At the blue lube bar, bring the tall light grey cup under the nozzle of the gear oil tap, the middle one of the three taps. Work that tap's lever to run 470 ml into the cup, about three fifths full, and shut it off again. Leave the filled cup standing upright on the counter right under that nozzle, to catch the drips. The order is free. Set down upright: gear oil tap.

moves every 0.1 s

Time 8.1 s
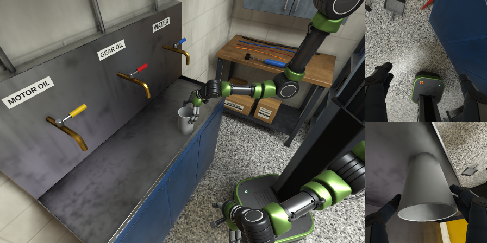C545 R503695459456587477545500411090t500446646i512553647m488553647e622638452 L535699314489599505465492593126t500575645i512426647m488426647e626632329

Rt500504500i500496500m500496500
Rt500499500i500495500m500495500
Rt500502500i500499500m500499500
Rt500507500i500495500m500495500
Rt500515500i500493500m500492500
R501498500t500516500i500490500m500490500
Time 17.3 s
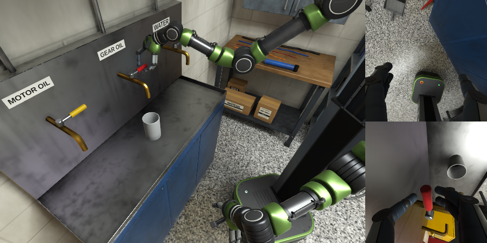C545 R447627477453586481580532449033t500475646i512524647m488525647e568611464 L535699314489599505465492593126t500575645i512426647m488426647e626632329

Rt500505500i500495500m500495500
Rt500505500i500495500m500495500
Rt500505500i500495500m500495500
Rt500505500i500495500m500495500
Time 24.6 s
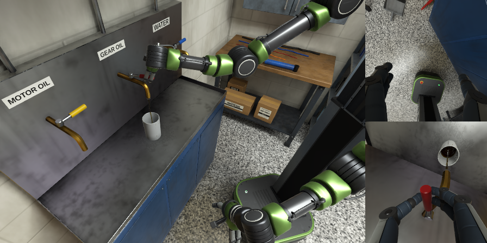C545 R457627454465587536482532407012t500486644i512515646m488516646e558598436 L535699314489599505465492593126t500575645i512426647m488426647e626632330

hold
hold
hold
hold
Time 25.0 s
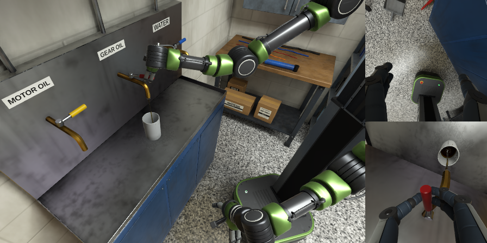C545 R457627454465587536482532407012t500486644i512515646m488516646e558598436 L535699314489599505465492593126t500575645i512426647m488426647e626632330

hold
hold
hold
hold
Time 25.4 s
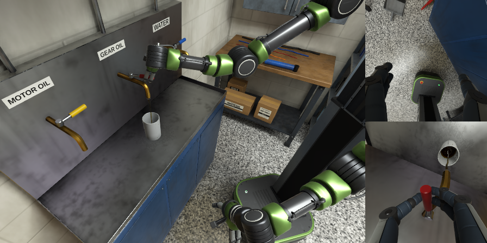C545 R457627454465587536482532407012t500486644i512515646m488516646e558598436 L535699314489599505465492593126t500575645i512426647m488426647e626632330

hold
hold
hold
hold
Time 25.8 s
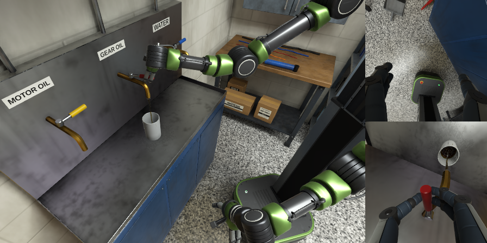C545 R457627454465587536482532407012t500486644i512515646m488516646e558598436 L535699314489599505465492593126t500575645i512426647m488426647e626632330

hold
hold
hold
hold
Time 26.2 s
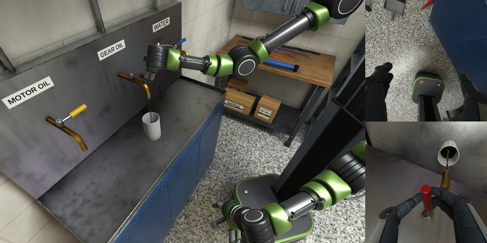C545 R457627454465587536482532407012t500486644i512515646m488516646e558598436 L535699314489599505465492593126t500575645i512426647m488426647e626632330

hold
hold
hold
hold
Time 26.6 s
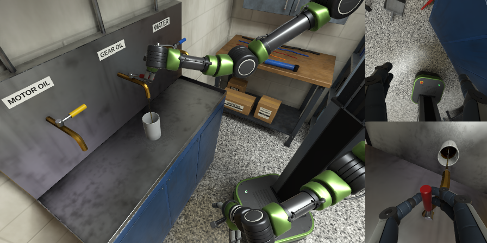C545 R457627454465587536482532407012t500486644i512515646m488516646e558598436 L535699314489599505465492593126t500575645i512426647m488426647e626632330

hold
hold
hold
hold
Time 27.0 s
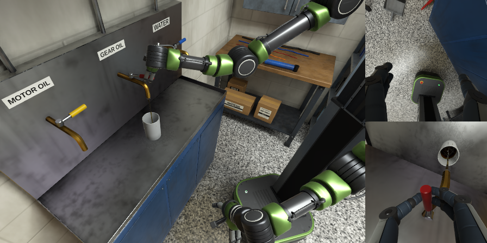C545 R457627454465587536482532407012t500486644i512515646m488516646e558598436 L535699314489599505465492593126t500575645i512426647m488426647e626632330

hold
hold
hold
hold
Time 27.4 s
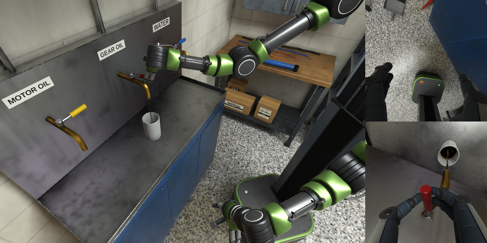C545 R457627454465587536482532407012t500486644i512515646m488516646e558598436 L535699314489599505465492593126t500575645i512426647m488426647e626632330

hold
hold
hold
hold
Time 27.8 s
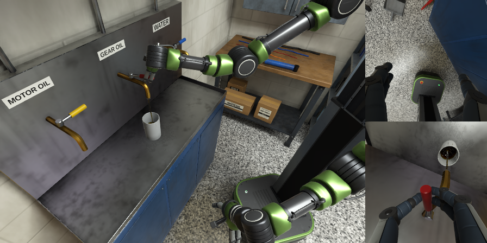C545 R457627454465587536482531407012t500486644i512515646m488516646e558598436 L535699314489599505465492593126t500575645i512426647m488426647e626632330

hold
hold
hold
hold
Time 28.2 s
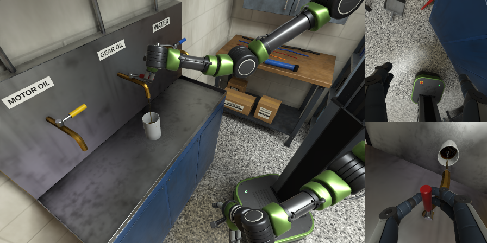C545 R457627454465587536482531407012t500486644i512515646m488516646e558598436 L535699314489599505465492593126t500575645i512426647m488426647e626632330

hold
hold
hold
hold
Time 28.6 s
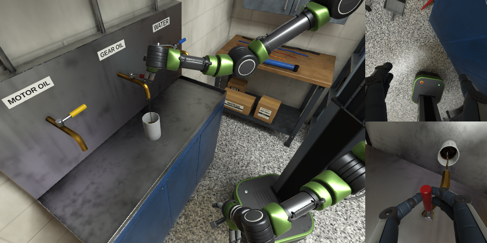C545 R457627454465587536482531407012t500486644i512515646m488516646e558598436 L535699314489599505465492593126t500575645i512426647m488426647e626632330

hold
hold
hold
hold
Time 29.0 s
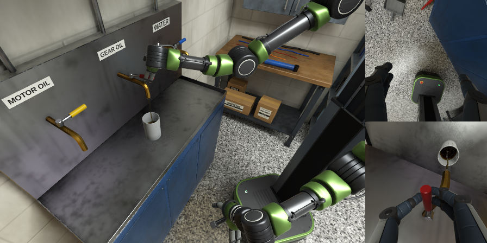C545 R457627454465587536482531407012t500486644i512515646m488516646e558598436 L535699314489599505465492593126t500575645i512426647m488426647e626632330

hold
hold
Rt500521490i500480491
hold
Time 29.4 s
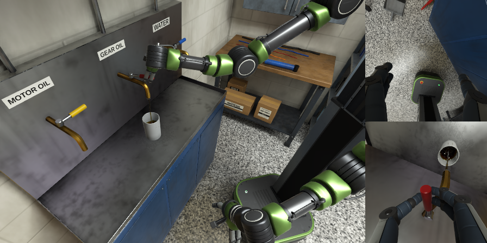C545 R457627454465587536482531407012t500486644i512515646m488516646e558598436 L535699314489599505465492593126t500575645i512426647m488426647e626632330

hold
hold
R501498502500498500500
R502498511500486500500
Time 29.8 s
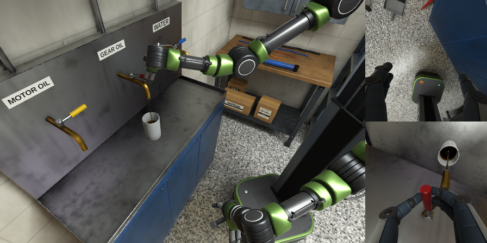C545 R457627454465587536483531407012t500486644i512515646m488516646e558598436 L535699314489599505465492593126t500575645i512426647m488426647e626632330

R502498522500473500500
R501498532500464500500
R498498536500460501500
R493498536500459501500
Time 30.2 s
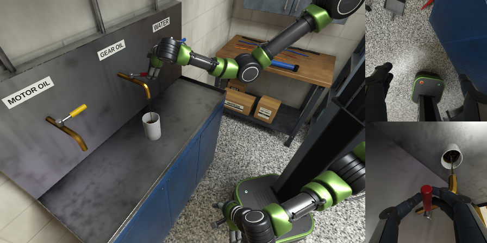C545 R457627462456587521517531406012t500486644i512515646m488516646e567611444 L535699313489599505465491593126t500575645i512426647m488426647e626632329

R489498534501459501500
R486498531501459501500
R482498528500459501500
R479498526500458501500
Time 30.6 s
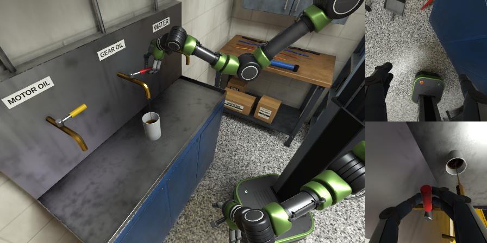C545 R453627472451587498559531425012t500486644i512515646m488516646e571615455 L535699314489599505465492593126t500575645i512426647m488426647e626632329

R478498523500461502500
R483498516500472502500
hold
hold
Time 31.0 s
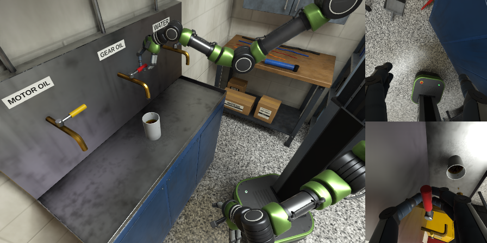C545 R447627477455587480581531450012t500486644i512515646m488516646e568611464 L535699314489599505465492593126t500575645i512426647m488426647e626632329

R500497501500499501500
hold
hold
hold
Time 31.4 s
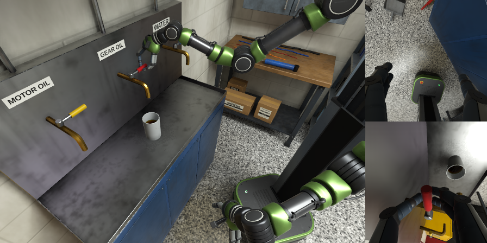C545 R447627477455587479581531451012t500486644i512515646m488516646e568611465 L535699314489599505465492593126t500575645i512426647m488426647e626632329

Rt500520491i500479490m500479491
R501499500500500500500
hold
hold
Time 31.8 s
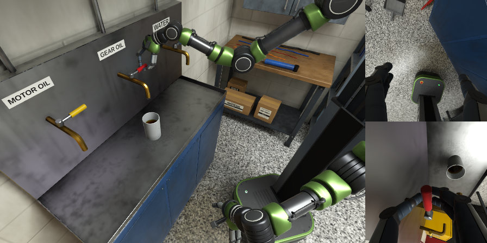C545 R447627477455587479582531451012t500486644i512515646m488516646e568611465 L535699314489599505465492593126t500575645i512426647m488426647e626632329

hold
hold
hold
hold
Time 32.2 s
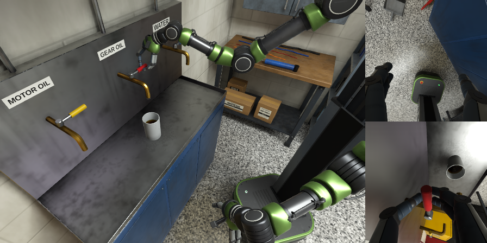C545 R447627477455587479582531451012t500486644i512515646m488516646e568611465 L535699314489599505465492593126t500575645i512426647m488426647e626632329

hold
Rt500514494i500485493m500485494
Rt500504499i500495499m500495499
Rt500499500i500501500m500501500
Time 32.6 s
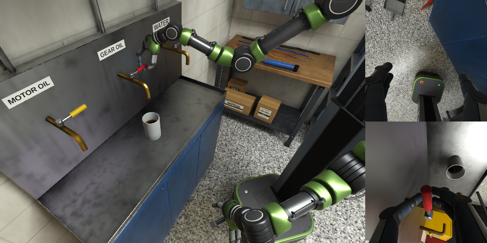C545 R447627477455587479582531451013t500486645i512515646m488517646e568611465 L535699314489599505465492593126t500575645i512426647m488426647e626632329

Rt500498500i500502500m500502500
Rt500497500i500503500m500503500
Rt500495500i500504500m500504500
Rt500486500i500513499m500513499
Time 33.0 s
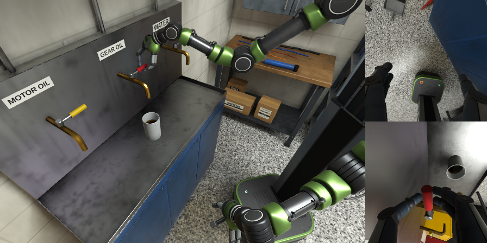C545 R447627478455587479582531451020t500483645i512519647m488520647e568611465 L535699314489599505465492593126t500575645i512426647m488426647e626632329

Rt500484501i500514500m500515500
Rm500511500
Rt500493500i500506500m500505500
Rt500497500
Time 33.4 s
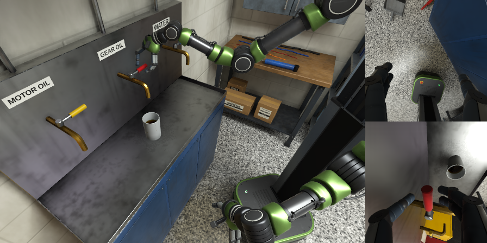C545 R447627478455587479581531451048t500468646i512532647m488533647e568611465 L535699314489599505465492593126t500575645i512426647m488426647e626632330

hold
R503497500t500499500
R507489502500501501500
R512479504
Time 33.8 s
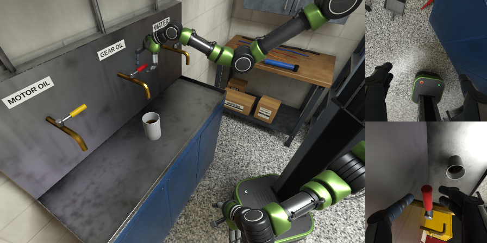C545 R447626478454587479581531451050t500466645i512533647m488533647e568611465 L535699314489599505465492593126t500575645i512426647m488426647e626632329

R518469506500502501500
R523463506
R529462502
R533466496500501500500
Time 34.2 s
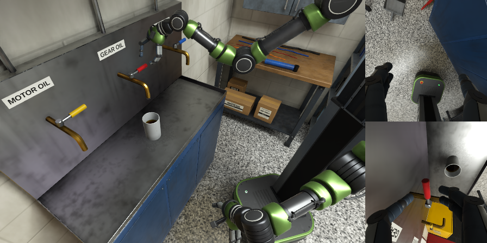C545 R454615480453586480580532449050t500466645i512533647m488533647e570613466 L535699314489599505465492593126t500575645i512426647m488426647e626632330

R534476489
R532485485
R527491485500500499500
R521494488
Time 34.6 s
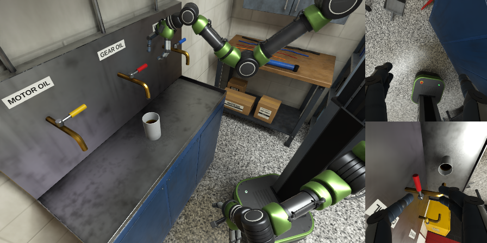C545 R465609476453586481580532449050t500466645i512533647m488533647e574617464 L535699314489599505465492593126t500575645i512426647m488426647e626632329

R513496492
hold
hold
hold
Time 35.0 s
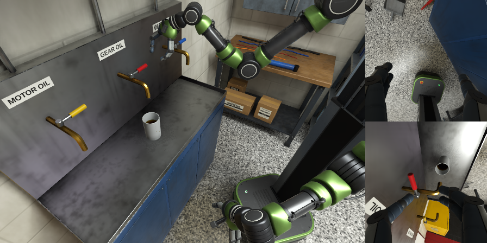C545 R468608474454586481580531449050t500466645i512533647m488533647e575618463 L535699314489599505465492593126t500575645i512426647m488426647e626632329

hold
hold
hold
hold
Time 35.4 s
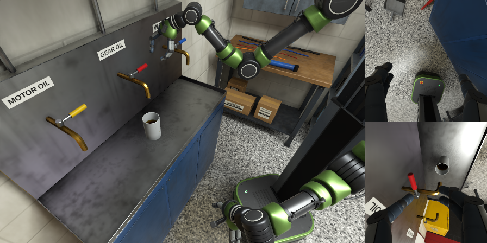C545 R468608474454587481580531449050t500466645i512533647m488533647e575618463 L535699314489599505465492593126t500575645i512426647m488426647e626632329

hold
hold
hold
hold
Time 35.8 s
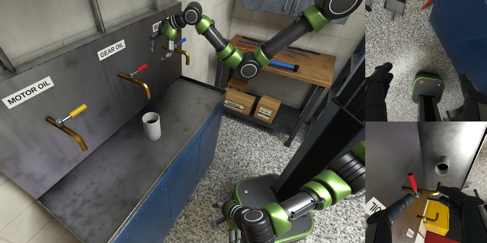C545 R467608474454587481580531449050t500466645i512533647m488533647e575618463 L535699314489599505465492593126t500575645i512426647m488426647e626632329

hold
hold
hold
hold
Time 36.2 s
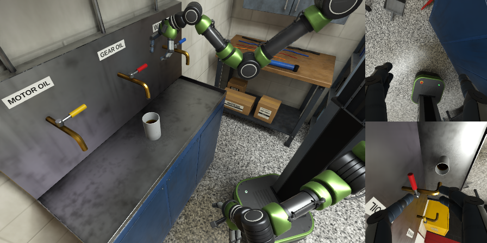C545 R467608474454587481580531449050t500466645i512533647m488533647e575618463 L535699314489599505465492593126t500575645i512426647m488426647e626632329

done
